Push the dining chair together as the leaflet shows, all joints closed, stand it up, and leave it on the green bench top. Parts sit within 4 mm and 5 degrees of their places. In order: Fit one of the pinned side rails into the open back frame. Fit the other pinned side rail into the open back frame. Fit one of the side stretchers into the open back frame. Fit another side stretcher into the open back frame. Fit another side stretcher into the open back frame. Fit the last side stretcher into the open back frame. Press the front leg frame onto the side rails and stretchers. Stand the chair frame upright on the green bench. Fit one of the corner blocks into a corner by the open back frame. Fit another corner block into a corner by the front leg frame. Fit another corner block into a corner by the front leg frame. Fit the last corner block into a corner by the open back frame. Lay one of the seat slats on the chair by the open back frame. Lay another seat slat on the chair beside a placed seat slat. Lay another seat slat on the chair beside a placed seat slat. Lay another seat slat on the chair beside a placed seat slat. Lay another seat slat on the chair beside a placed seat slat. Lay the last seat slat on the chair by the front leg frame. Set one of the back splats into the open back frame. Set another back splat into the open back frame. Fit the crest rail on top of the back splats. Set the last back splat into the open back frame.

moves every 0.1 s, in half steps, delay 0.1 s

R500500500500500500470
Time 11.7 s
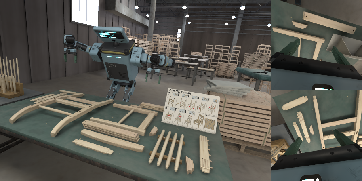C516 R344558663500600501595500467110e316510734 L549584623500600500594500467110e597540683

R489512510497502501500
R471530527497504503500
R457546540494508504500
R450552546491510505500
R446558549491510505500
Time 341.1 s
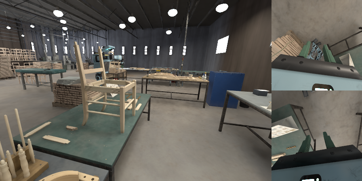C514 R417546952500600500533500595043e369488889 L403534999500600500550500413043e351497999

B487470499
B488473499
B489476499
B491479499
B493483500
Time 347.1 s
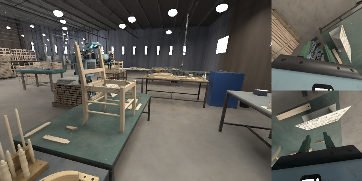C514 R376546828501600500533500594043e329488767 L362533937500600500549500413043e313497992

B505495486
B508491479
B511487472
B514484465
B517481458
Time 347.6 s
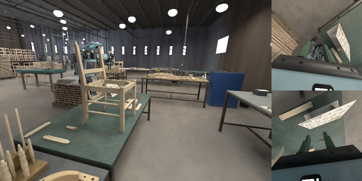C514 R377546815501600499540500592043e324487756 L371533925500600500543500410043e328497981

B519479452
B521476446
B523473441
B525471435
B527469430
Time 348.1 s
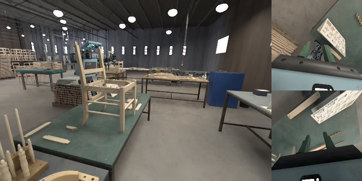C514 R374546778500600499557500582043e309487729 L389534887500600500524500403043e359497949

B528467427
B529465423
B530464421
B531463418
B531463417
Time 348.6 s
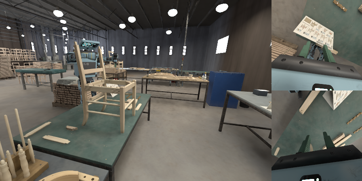C514 R356546727500600499578500563043e280487698 L402534828500600500496500400043e391498895

B532462415
B532461415
B532461415
B532462416
B532462416
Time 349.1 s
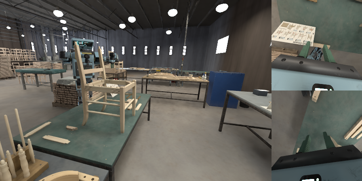C514 R321546679500600499594500535043e239488676 L396534760500600501465500406043e407498827

B530464420
B529465422
B529466425
B527468430
B525470434
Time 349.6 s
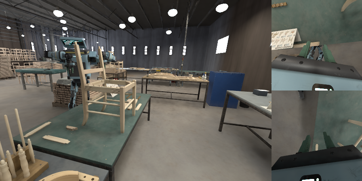C514 R277546647500600499600500506043e198487667 L372533703500600500439500421043e402498765

B524473438
B522476444
B520478449
B517480456
B515483462
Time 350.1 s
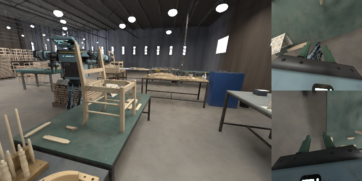C514 R239546632500600499599500485043e168488668 L344534666500600500424500435043e388498723

B512487469
B510490476
B507493483
B504496490
B502499497
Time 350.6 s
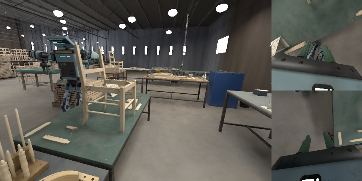C514 R222546628500600500597500475043e157488671 L329534652500600500418500443043e380498707

B506499504
B515499509
B525498514
B534497519
B541496523
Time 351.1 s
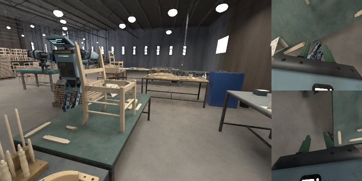C514 R223546621500600499598500478043e157488658 L330533648500600500419500441043e379497703

B548496527
B555496531
B560496535
B564496537
B568496539
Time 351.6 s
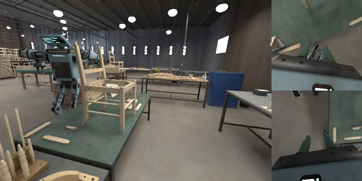C514 R231546592500600499599500489043e162488620 L334533631500600500427500432043e376497691

B570496540
B570496541
B570496540
B568496539
B565496538
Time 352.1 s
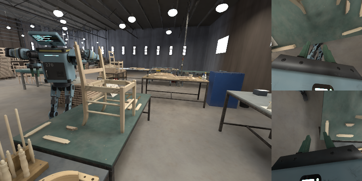C514 R247546556500600499600500504043e174487573 L343533610500600500438500422043e376497675

B562496536
B557496532
B551496529
B544497526
B537497522
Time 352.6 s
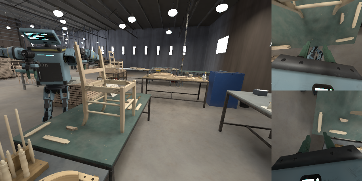C514 R264546528500600500599500517043e189488538 L352534593500600500448500415043e377497663

B529498517
B520498512
B511499506
hold
hold
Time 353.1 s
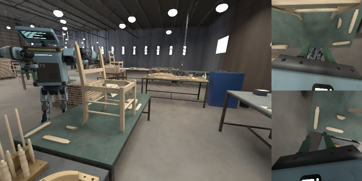C514 R271546518500600500598500521043e194488527 L357534587500600500452500412043e377497659

hold
hold
hold
hold
hold
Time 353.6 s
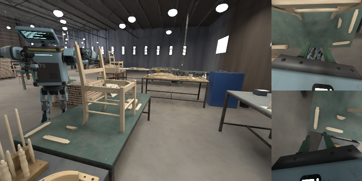C514 R271546518500600499598500521043e194488527 L357534588500600500452500412043e377497659

hold
L494528485500496496516
L488558468502490492500
L484578459502488488500
L487582458501488487500
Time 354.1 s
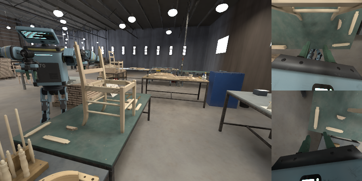C514 R271546518500600499598500521043e194488527 L355541583504600501456503410043e378505652

L488590459501490487500
L491596458501490487500
L492602457499492486500
L493602455496492486500
L495602456496492486500
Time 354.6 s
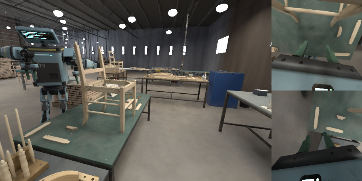C514 R271546518500600499598500521043e194487527 L352567572516599502465508407059e374523639

L496604459496494486500
L500604459494494485500
L503606458494494485500
L503604458494496485500
L504604459492496486500
